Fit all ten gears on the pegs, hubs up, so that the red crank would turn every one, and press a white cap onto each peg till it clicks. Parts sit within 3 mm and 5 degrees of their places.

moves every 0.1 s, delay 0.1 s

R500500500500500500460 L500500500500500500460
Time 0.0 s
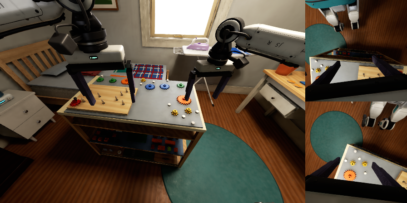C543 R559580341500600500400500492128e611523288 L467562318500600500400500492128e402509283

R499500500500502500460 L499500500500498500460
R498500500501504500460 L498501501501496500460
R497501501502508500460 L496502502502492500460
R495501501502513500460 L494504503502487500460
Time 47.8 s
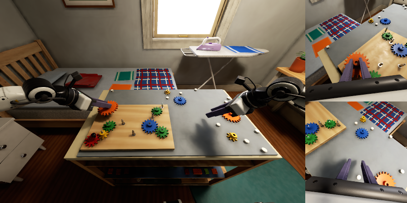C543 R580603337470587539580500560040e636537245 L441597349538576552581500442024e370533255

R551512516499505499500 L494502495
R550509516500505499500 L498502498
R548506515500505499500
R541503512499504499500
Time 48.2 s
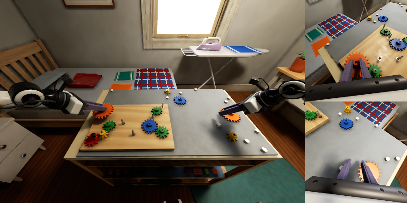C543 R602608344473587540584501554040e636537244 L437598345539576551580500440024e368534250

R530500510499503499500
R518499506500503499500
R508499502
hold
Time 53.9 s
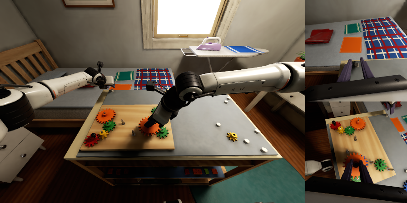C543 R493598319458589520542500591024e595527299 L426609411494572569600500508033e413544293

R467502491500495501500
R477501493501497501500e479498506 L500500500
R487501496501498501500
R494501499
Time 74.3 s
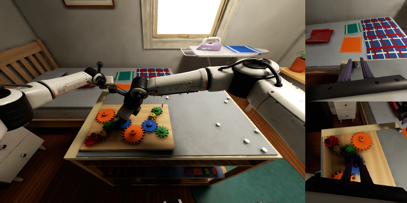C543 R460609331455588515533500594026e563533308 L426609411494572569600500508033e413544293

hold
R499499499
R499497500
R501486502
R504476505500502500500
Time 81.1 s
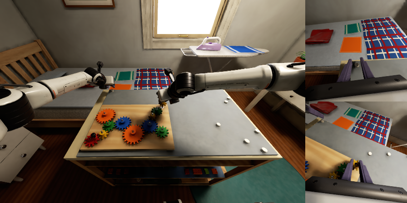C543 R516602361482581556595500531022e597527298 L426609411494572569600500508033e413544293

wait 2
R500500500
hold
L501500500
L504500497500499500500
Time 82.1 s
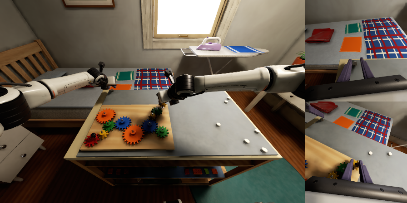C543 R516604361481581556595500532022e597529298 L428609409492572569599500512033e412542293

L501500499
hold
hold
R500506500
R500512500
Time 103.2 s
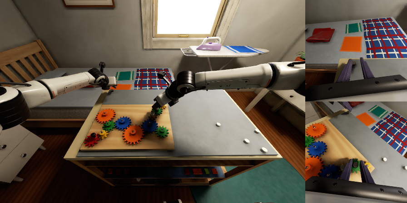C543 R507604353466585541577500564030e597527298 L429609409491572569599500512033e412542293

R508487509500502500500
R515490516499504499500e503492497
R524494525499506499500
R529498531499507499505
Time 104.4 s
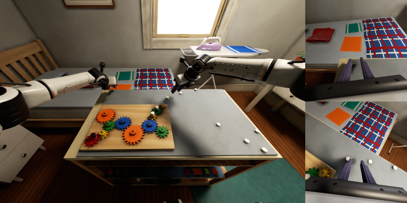C543 R542603388481588544592500539035e597531298 L429609409491572569599500513033e412542293

R525510525500506499500
R517509519500504499500
R509508511501503500500
R504506505
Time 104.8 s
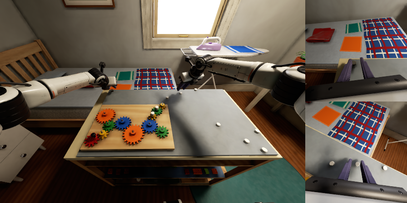C543 R553608399485589544595500531035e592536301 L429609409491572569599500513033e412542293

hold
hold
hold
hold
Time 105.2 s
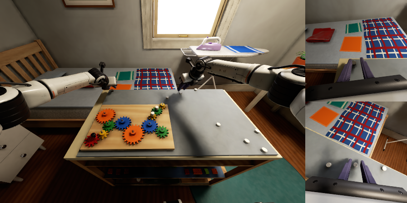C543 R554610400486588545595500530035e591537301 L429609409491572569599500512033e412542293

R500511500
R500520501499500500500
R500520501
R501512500
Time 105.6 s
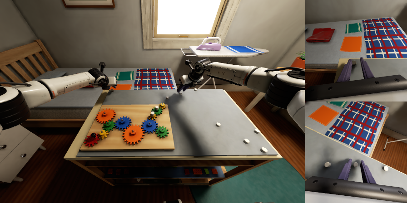C543 R554613400486588545595500530035e590539302 L429609409491572569599500512033e412542293

R501505499
R500501500
hold
R500500500500500500465
hold
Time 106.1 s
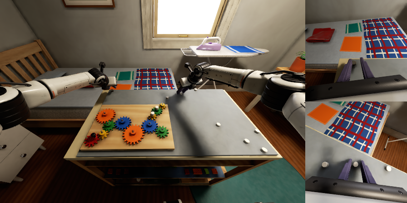C543 R554617401486589544595500530035e590541302 L429609409491572569599500512033e412542293

hold
hold
hold
hold
R499499499
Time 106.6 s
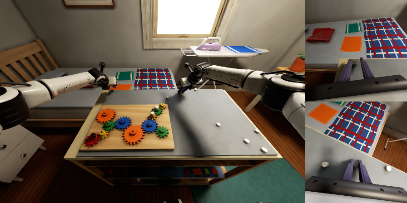C543 R554617401486589544595500530019e590541302 L429609409491572569599500512033e412542293

R495491496500499500500e503490499
R490482490500497500500
R482478480500494500500
R474480472500491500500
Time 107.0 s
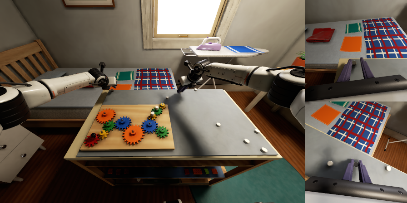C543 R551612397485588544594500533019e592537301 L429609409491572569599500512033e412542293

R467482466499489500500
R464483462499488500500
R463485461499488500500
R464488461499488500500
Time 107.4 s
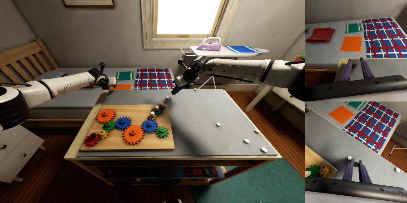C543 R536604383478588542588499548019e598530298 L429609409491572569599500512033e412542293

R463491462499488500500
R465493463499488500500
R470497469499490501500e498493500
R478500477500492501500
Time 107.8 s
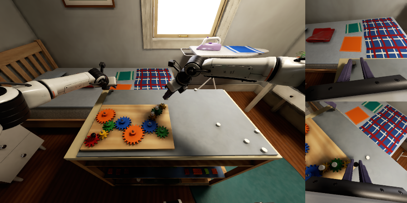C543 R521600366471589536578499563019e599527297 L429609409491572569599500512033e412542293

R487502486500495500500
R494503494
R498502498
hold
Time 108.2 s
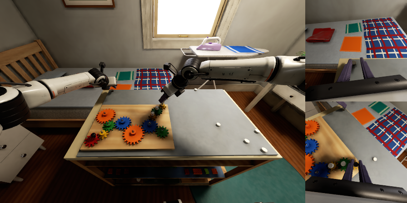C543 R516601361469588535574500567019e598526297 L429609409491572569599500512033e412542293

hold
hold
R500502500
R500505500500500501500
R500508500
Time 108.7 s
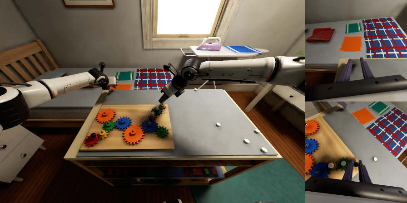C543 R516602361469588535574500567019e598526297 L429609409491572569599500512033e412542293

R500509500
R500509500
R500509500
R500509500
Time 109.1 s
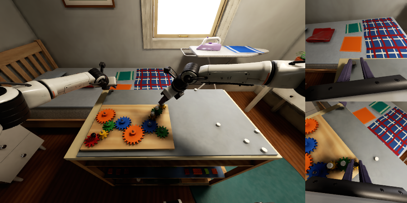C543 R515605361468588535574500567019e598528298 L429609409491572569599500512033e412542293

R500511500
R500505500
R501499500
R500498500
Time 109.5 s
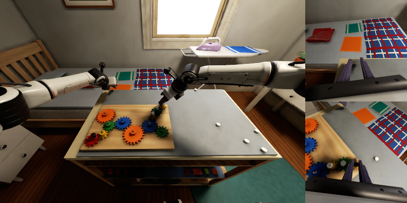C543 R515605361468588535574500567019e598528298 L429609409491572569599500512033e412542293

hold
hold
hold
R500498500500500500511 L500500500
hold
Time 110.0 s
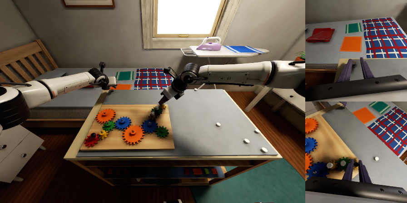C543 R515605361468588535574500567019e598528297 L429609408491572569599500512033e412542293

hold
hold
R501499500
R502491501
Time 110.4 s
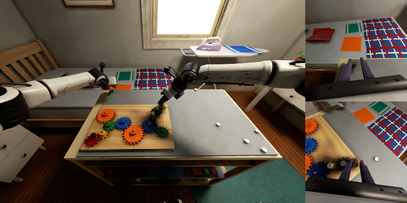C543 R515604361468588535574500567030e598528297 L429609409491572569599500512033e412542293

R505483504500501500500
R514483510500504501500
R524487517501507501500
R534492525502510502500
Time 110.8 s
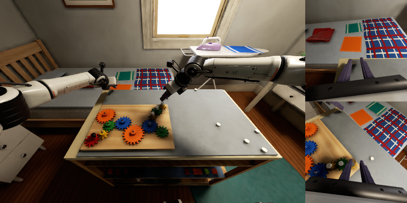C543 R520598364469588537577501564030e600526296 L429609409491572569599500512033e412542293

R539495530503513502505
R542499531503513502500e511502493
R543502531503513502500e509502494
R543505532504513502500e508505495
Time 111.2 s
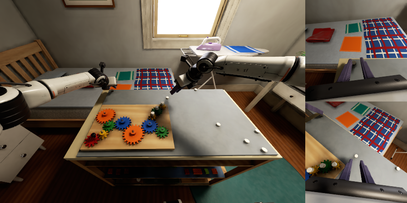C543 R537596377474585545587501549030e605526293 L429609409491572569599500512033e412542293

R544507532504514501500e505505497
R543509532504514501500
R543511532504513501500
R543512531504513500500
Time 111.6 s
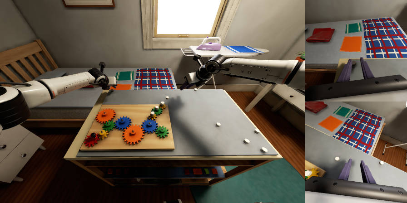C543 R557600391482582554595501530035e608529291 L429609409491572569599500512033e412542293

R543512531504513500500
R542512531504513500500
R540511530504513500500
R533510525504511500500
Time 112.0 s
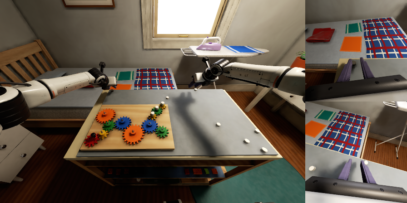C543 R576605404493579561599500511035e606534293 L429609409491572569599500513033e412542293

R525509519503508500500
R515508512502505500500
R506506506
hold
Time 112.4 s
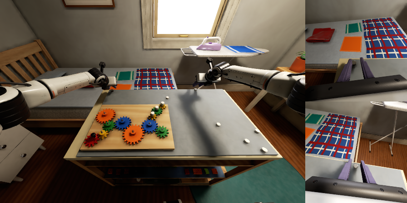C543 R586609411499577564600501500035e601538296 L429609409491572569599500513033e412542293

hold
hold
hold
R500511499
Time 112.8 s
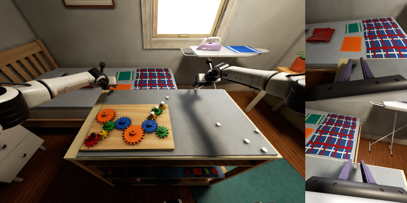C543 R586609411500577564600500500035e601539296 L429609409491572569599500512033e412542293

R501520499500501500500
R501519500
R500511500
R499505499
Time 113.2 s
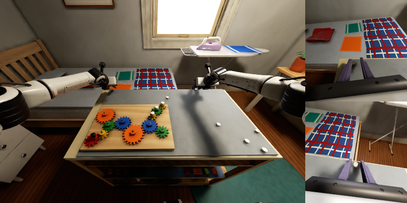C543 R586616411500577564600500499035e600542297 L429609408491572569599500512033e412542293

hold
hold
R500500500500500499465
hold
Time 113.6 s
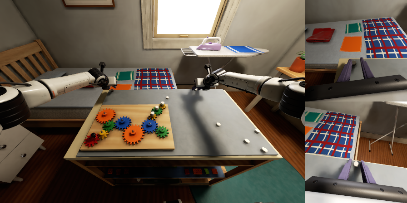C543 R586617410500577564600500499035e600543297 L429609409491572569599500512033e412542293

hold
hold
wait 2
R499499500
R496493498500499501500
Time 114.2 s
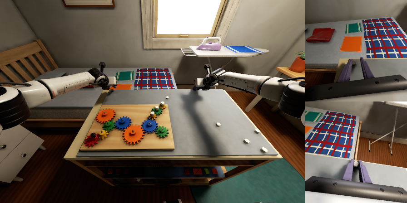C543 R586617410501577564600499499019e600542297 L429609409491572569599500512033e412542293

R491486494500498500500
R483482488500496500500e511483494
R474483483500494500500
R465485477499491500500
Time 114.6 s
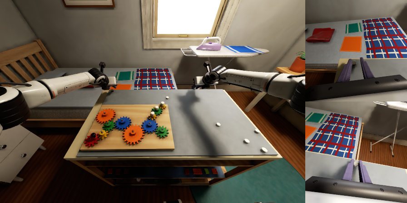C543 R580611407498576565600500504019e603538295 L429609409491572569599500512033e412542293

R458487472499490500500
R454487471500489501500
R453489470500489501500
R454489470499489500500e502491498
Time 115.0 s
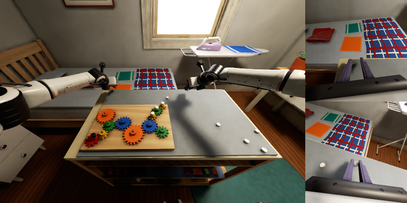C543 R561605395488576564598500519019e608533292 L429609409491572569599500512033e412542293

R453490470499489500500e499490500
R453492470500489500500e497491501
R453493469500489500500
R453494470499489500500
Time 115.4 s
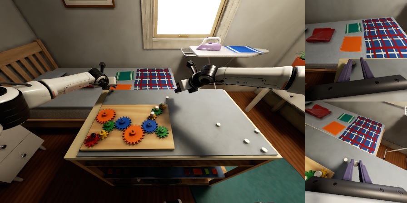C543 R541601382478576561594499535019e608529291 L429609409491572569599500512033e412542293

R453494470499489501500
R454497470500489500500
R454498470500489500500e486496509
R453498470499489501500e483495510
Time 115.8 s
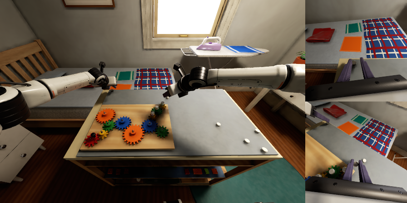C543 R523598371470577557588499548019e604528294 L429609409491572569599500512033e412542293

R454499470500489500500e483498510
R454501469500489500500e479498511
R454501469499489501500
R454501470500489500500
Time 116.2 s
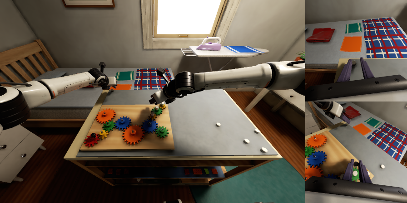C543 R499598356460577550577500563019e596526298 L429609409491572569599500513033e412542293

R454502470500489500500
R453502469500489501500e472499510
R454502469500489501500
R458502472500490500500
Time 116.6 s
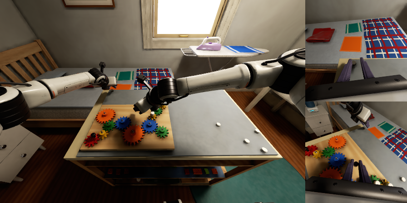C543 R478599343452577542566500575019e584527304 L429609409491572569599500513033e412542293

R462503475500491500500
R470502480500492500500
R479502486500494501500
R488502492
